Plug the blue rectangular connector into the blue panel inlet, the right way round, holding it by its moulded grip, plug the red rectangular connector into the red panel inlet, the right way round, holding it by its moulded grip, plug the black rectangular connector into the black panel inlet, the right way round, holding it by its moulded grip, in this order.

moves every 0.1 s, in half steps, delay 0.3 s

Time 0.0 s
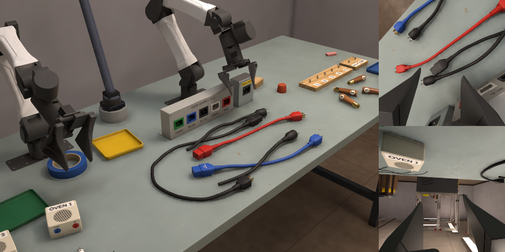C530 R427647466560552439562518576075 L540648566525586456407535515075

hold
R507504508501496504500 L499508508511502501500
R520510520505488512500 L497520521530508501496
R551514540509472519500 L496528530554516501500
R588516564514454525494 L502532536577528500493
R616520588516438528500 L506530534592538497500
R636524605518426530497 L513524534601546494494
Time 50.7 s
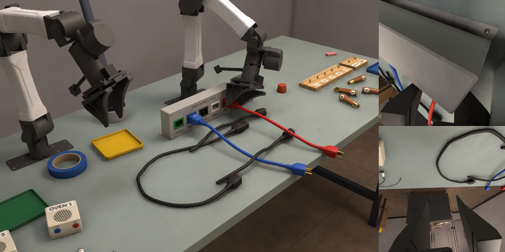C530 R449626482549580466557500582052 L532667577469580449560558554039

L499498496496502501490
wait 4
L499498496496502501510
L502498493494502500509
L511498485490500495500
L521498479488498492500
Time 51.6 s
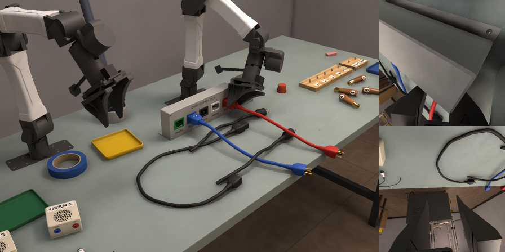C530 R449626482549580466557500582052 L532667577468580449560559554045

L524498476489498491500
L521498479491498492460
L514498485493498495460
L512500490495498497490
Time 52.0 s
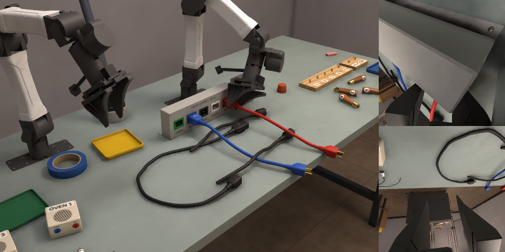C530 R449626482549580466557500582052 L533667576470579447561559553047

L512500490495498497490
L512500490495498497490
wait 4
L469494522510500515500
L428488554526502536500
L382472584543506555500
L343452612558508576500
L318432632570512590500
L300414645577514600500
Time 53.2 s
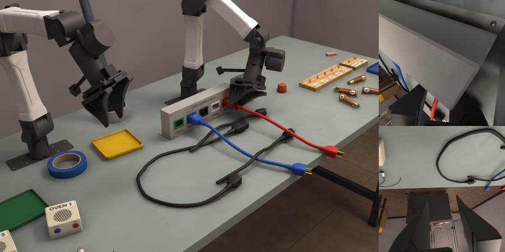C530 R449626482549580466557500582052 L533667576470578446561560553038

L301410646579516601500
L301410646
hold
L500500500500500500500
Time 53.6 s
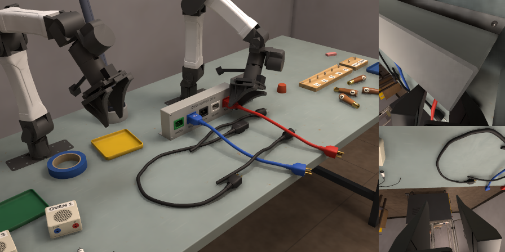C530 R449626482549580466557500582052 L531667577468578446559561553038

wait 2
R500500500
hold
L463496527516502518500
L408482564541506544500
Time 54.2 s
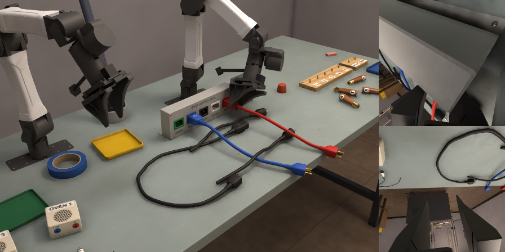C530 R449626482549580466557500582052 L533667576470577444561561551038

L361462605563510567500
L321434645583516587500
L301416667595518597500
L301414673598520598500
L303414673
L307412665592520597500
L502500499500500500500
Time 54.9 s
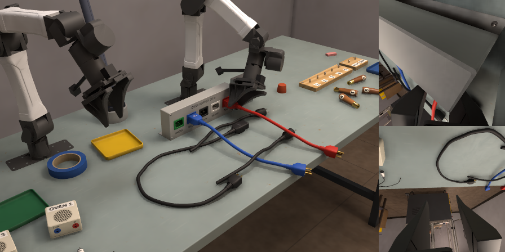C530 R449626482549580466557500582052 L531667577468578447560561553038

hold
hold
hold
hold
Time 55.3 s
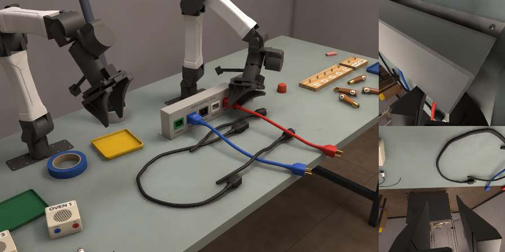C530 R449626482549580466557500582052 L531667577469579447560560553038

L537500476486500483500
L577496449473500465500
L588496440467500459500
L582496442
L546500465482498479500
L511504491495498494500
L502504496497498500500
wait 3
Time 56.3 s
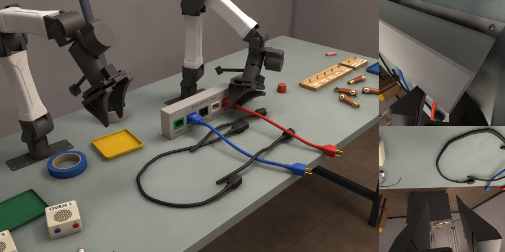C530 R449626482549580466557500582052 L533667576470578445562560551038

L505504493497500497518
L505502493
L503498497497500500500
L501488504500502503500
L499476511500502506500
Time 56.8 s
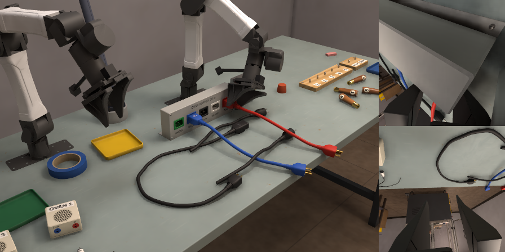C530 R449626482549580466557500582052 L533668576470578445562559551056

L503456513501504507500
L509436513502504509500
L519422507504508505500
L524418497504516499500
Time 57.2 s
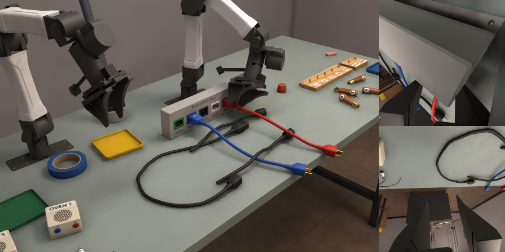C530 R449626482549580466557500582052 L535664577471578445562559551056

L522432489504532486500
L516452481505548475500
L505476475504566465500
L498494470506580458500
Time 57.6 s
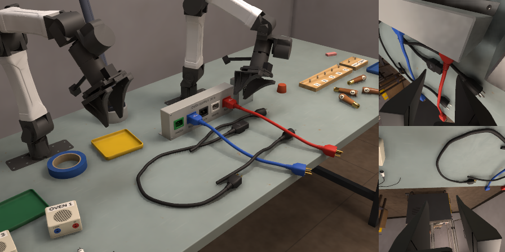C530 R449626482549580466557500582052 L541652574471579447569556546056

L495506467505588454500
L494508466505592454497
L494508463502594453500
L497508460500594455500
